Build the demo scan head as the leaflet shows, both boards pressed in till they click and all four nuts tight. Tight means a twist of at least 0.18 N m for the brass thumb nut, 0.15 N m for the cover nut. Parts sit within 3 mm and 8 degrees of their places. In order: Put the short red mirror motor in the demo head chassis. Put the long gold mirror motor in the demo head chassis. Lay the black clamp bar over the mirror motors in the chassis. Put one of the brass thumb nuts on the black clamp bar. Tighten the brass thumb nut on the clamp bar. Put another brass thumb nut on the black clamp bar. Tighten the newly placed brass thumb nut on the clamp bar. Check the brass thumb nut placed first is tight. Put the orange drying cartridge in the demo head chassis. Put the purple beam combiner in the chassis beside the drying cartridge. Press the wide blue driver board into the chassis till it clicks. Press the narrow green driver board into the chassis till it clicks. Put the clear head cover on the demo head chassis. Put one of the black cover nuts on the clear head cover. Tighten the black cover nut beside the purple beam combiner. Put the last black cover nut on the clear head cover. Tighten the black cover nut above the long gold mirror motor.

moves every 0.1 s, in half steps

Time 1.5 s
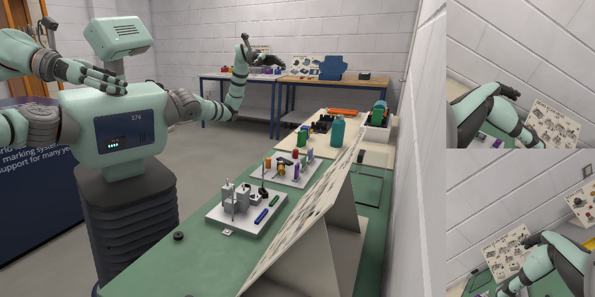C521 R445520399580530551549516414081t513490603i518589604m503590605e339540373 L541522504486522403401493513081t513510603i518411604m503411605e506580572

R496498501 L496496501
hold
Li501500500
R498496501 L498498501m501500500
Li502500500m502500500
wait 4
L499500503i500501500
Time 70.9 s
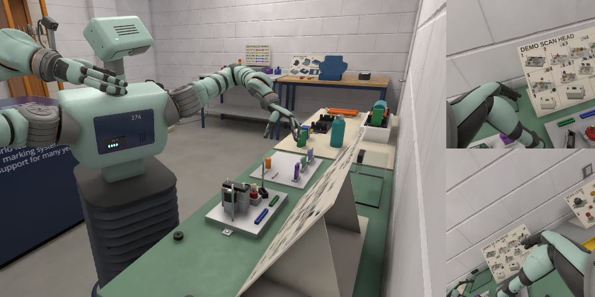C521 R445520399580530551549516414081t513490603i518589604m503590605e339540373 L547573460483585450407503537081t513509604i518414605m504412605e512536563

L525490527489496504500
L522490524491496503500e486514514
L525488527489496504500e486518514
L529490532489496504500
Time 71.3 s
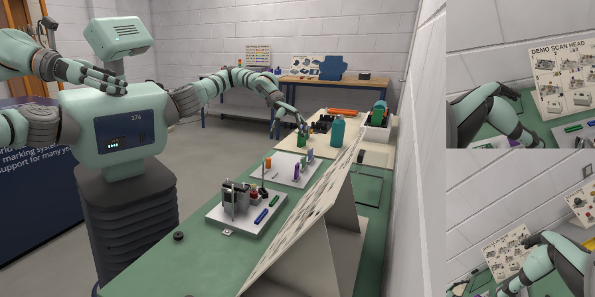C521 R445520399580530551549516414081t513490603i518589604m503590605e339540373 L553571466481580442406502534081t513509604i518414605m504412605e508539567

L526490529489498504500
L522490526491498503500
L524490525491496505500
L528490528489496506500
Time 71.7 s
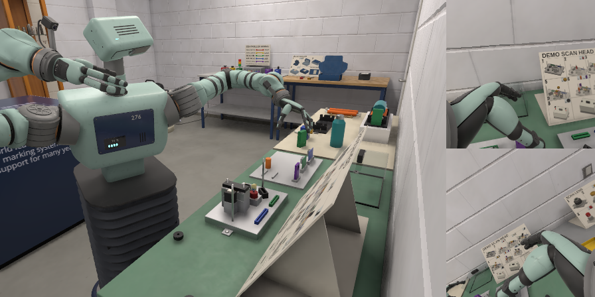C521 R445520399580530551549516414081t513490603i518589604m503590605e339540373 L559570472480574436405501532081t513509604i518414605m504412605e505541570

L528488530489496504500
L529488532487496505500e494524507
L532488533487496505500e496526506
L529490532489496504500e499522503
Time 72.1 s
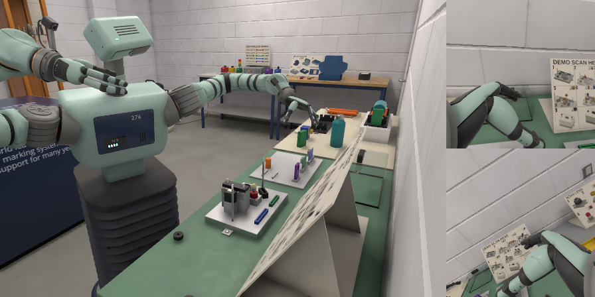C521 R445520399580530551549516414081t513490603i518589604m503590605e339540373 L566567478479567429404500529081t513509604i518414605m504412605e503546571

L516492520493498503500
L505494507
hold
hold
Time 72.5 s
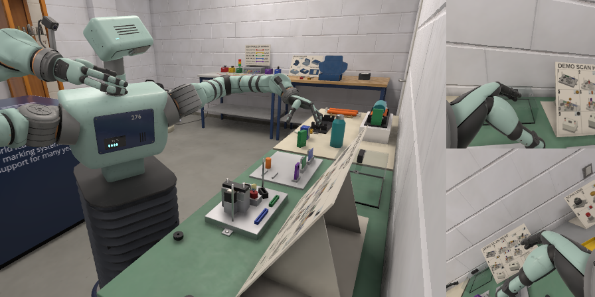C521 R445520399580530551549516414081t513490603i518589604m503590605e339540373 L568567481478564426404500528081t513509604i518414605m504412605e503548572

hold
hold
L496496501
L496496500
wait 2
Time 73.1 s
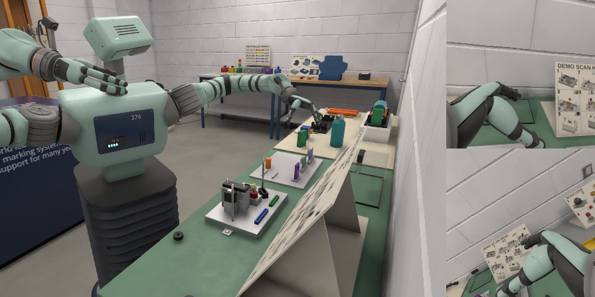C521 R445520399580530551549516414081t513490603i518589604m503590605e339540373 L568567480478564426404500528081t513509604i518414605m504412605e503548572

hold
R497490503e493488505 L497490503e498472501
R495474504499500498500e483462517 L495474504e494424500
R491458505e479442523 L495456504e494398500
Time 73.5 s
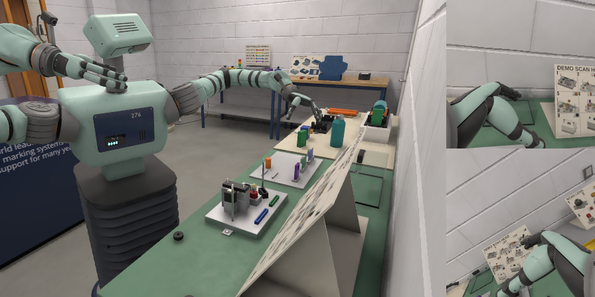C521 R445516399581530551549515414081t513490603i518589604m503590605e337536375 L568563481478564426404500528081t513509604i518414605m504412605e502540572

R491450505e482438521 L495448504e499398496
R496452501e489444517 L496450501e502410495
R501462497e494452513 L499462498e506424493
R502478495e492460512 L501478497e509436495
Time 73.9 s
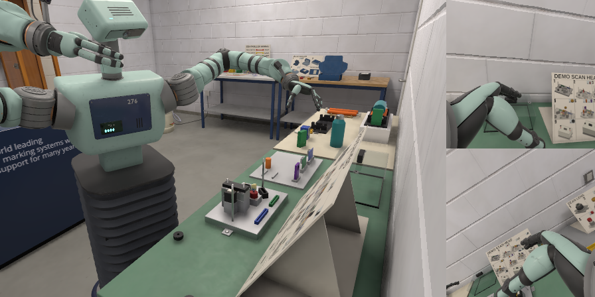C521 R445507400581530551549515414081t513490603i518589604m503590605e334523379 L568554481478564426404500528081t513509604i518414605m504412605e502521571

R502494493501500502500 L501494497e506460493
Le502486495
hold
L498492501500498500500
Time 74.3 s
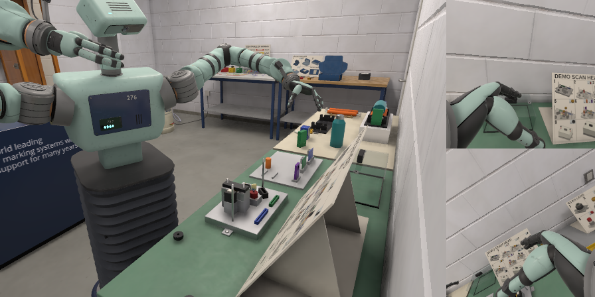C521 R446507399580530551549516414081t513490603i518589604m503590605e333521380 L568554480478564426404500528081t513509604i518414605m504412605e503516570

hold
B501499502
L496496501 B508496511
B519490525
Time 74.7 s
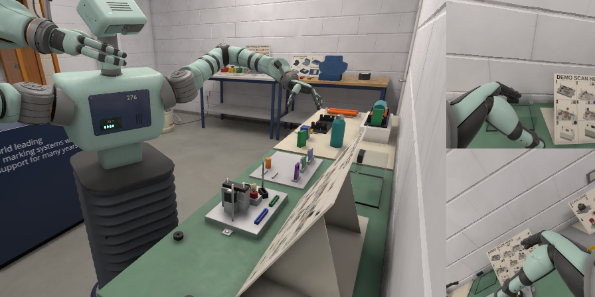C521 R448506399579530553551515415081t513490603i518589604m503590605e335521377 L568554483481564425403500525081t513509604i518414605m504412605e502515570

B530485541
B540480553
B547477562
B550476567
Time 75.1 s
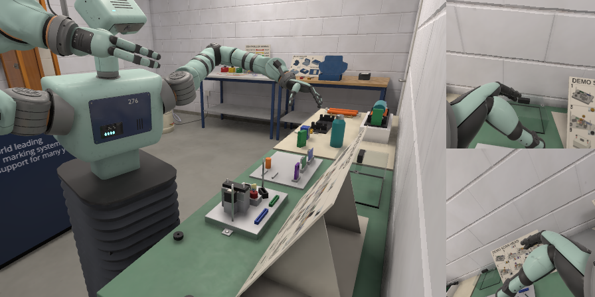C521 R467507385569530566565516425081t513490603i518589604m503590605e356521349 L571554489494564424400500509081t513509604i518414605m504412605e492515566

B551476568
B548477565
B543480558
B535483547
